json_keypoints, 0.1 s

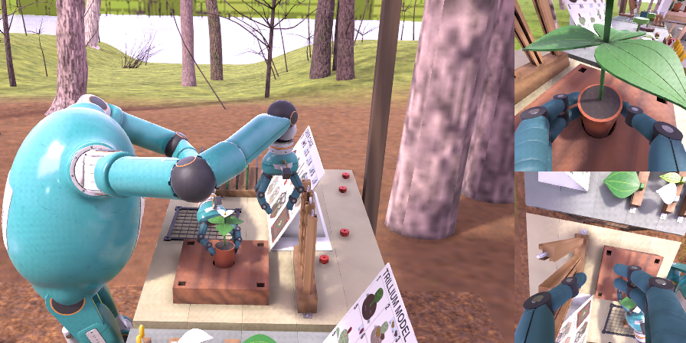R 439 -363 296, 0 -1 -100, -99 11 0, 38, tips 0 -28 146, 12 27 147, -12 27 147. L 342 -201 94, 6 -86 -50, -100 -8 3, 50, tips 0 33 145, 12 -34 147, -12 -34 146. Base. Camera -59 -1603 974, 31 86 -40, 95 -33 2
{"right": {"points": [439.1, -362.4, 415.7, 467.5, -366.5, 295.7, 410.1, -360.3, 295.7], "thumb": [0.0, -28.3, 145.7], "index": [11.5, 26.5, 146.8], "middle": [-11.5, 26.5, 146.8]}, "left": {"points": [335.1, -97.9, 154.7, 307.1, -204.3, 95.3, 376.8, -198.4, 93.1], "thumb": [0.0, 33.5, 145.2], "index": [11.5, -33.8, 146.8], "middle": [-11.5, -33.5, 146.5]}, "base": [0.0, 0.0, 0.000]}

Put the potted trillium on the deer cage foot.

{"right": {"points": [439.0, -362.2, 416.1, 467.5, -366.5, 296.0, 409.8, -360.2, 296.1], "index": [11.5, 26.8, 146.9], "middle": [-11.5, 26.8, 146.9]}, "left": {"points": [334.6, -97.6, 146.2, 314.0, -203.4, 86.7, 369.0, -198.8, 85.0], "thumb": [0.0, 10.6, 138.3], "index": [11.5, -15.7, 143.4], "middle": [-11.5, -14.8, 142.5]}}
